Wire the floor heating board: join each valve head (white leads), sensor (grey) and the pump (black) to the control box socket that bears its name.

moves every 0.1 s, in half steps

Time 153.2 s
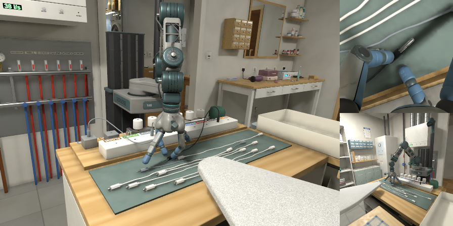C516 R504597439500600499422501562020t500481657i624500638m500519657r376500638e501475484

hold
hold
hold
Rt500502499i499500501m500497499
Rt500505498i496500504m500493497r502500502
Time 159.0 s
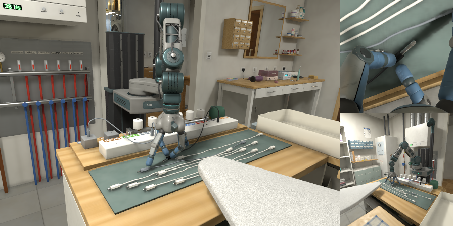C516 R504598439500600499422501562007t500486655i609500649m500512654r391500649e501476484

R499484503t500497502i507500495m500503502r493500495
R512476492t500495503i511500492m500507503r488500491
R522474483500498500500i510500492m500507503r487500490
R518484488t500497501i508500494r492500493
R507494496i505500496r495500496
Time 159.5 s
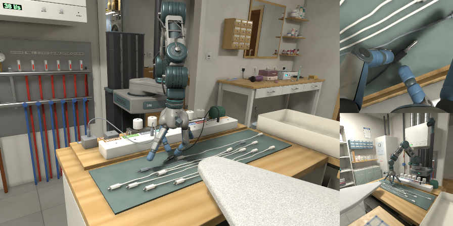C516 R507593437500600500421500562019t500481658i622500640m500519657r378500639e502474486

Ri504500497
hold
hold
R491512504
R484520508
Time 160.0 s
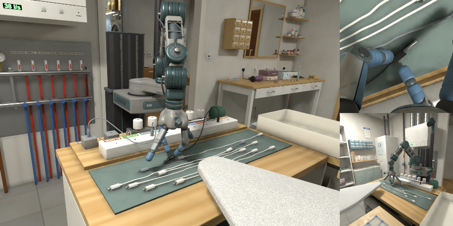C516 R506594438500600500421500562020t500480658i624500638m500519657r376500638e502474485

R487520509500502500500
R493514504
R496508505
R492504506
R488502508
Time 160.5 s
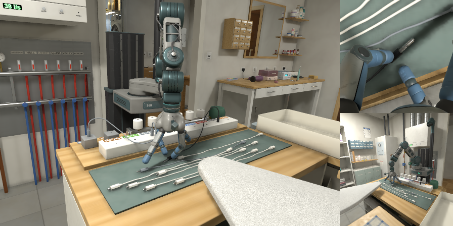C516 R504597439500600500422500562020t500480658i624500638m500519657r376500638e501475484

R489500509
R497502502
R507504496
R508510494
R503514498
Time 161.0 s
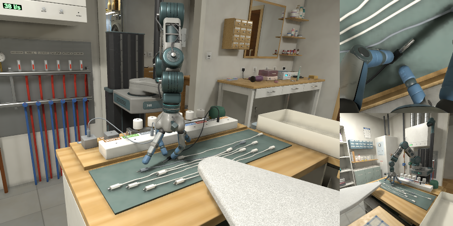C516 R504598439500600499422500562020t500480657i624500638m500519657r376500638e501475484

hold
hold
R498506504503500501500
hold
R497506502
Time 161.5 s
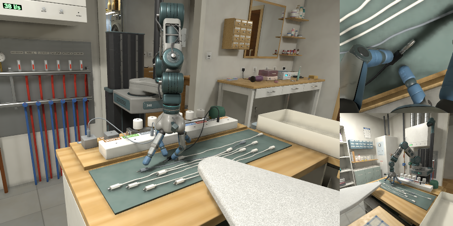C516 R504598439500600500422500562021t500480657i624500638m500519657r376500638e501476483

hold
hold
hold
R498498501t500501500m500501500
R500496500
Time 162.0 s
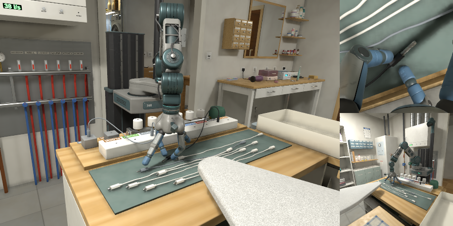C516 R503598439500600500422500562020t500480658i624500638m500519657r376500638e501476483

R503496498
R505498497
R505502497
R501506497
R499506498
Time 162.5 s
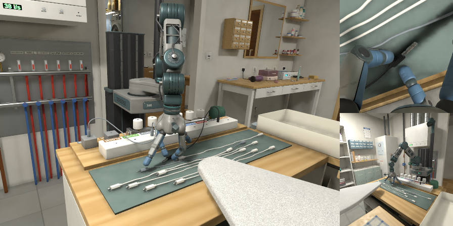C516 R504598439500600500422500562020t500481657i624500638m500520657r376500638e501476483

Rt500499500
hold
hold
R500502500
Rt500504500m500495500
hold
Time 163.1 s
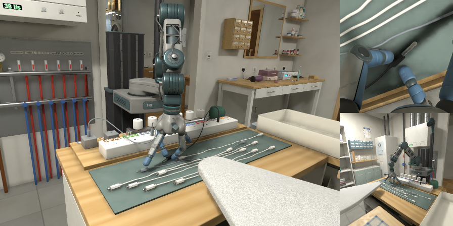C516 R504598439500600500422500562020t500481657i624500638m500520658r376500638e501476483

Rt500505500
Rt500501499m500496498
Rt500502499i497500503m500494497r503500503
Rt500502499i495500504m500494498r505500504
Ri495500505r505500505
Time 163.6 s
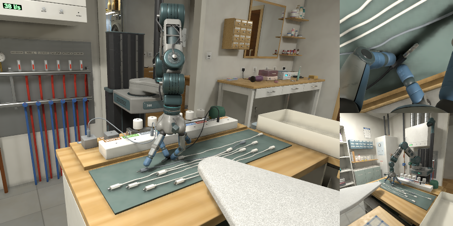C516 R504599439500600500422500562010t500486656i622500640m500514656r378500640e502477483

Ri495500504m500498499r505500504
Ri494500504m500498499r506500505
Rt500502499i496500503r504500503
Ri495500503r503500502
Ri496500503
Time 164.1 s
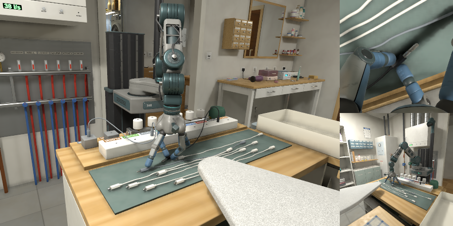C516 R504599439500600500422500562009t500486656i614500646m500513656r385500646e501476483

Rr503500502
hold
hold
hold
R500496500
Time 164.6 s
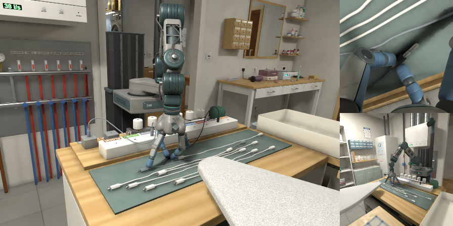C516 R504599439500600500422500562009t500486656i611500648m500513656r388500648e501476483

R500490500
R500476500
R500462500
R500442500
R499424503501502502500
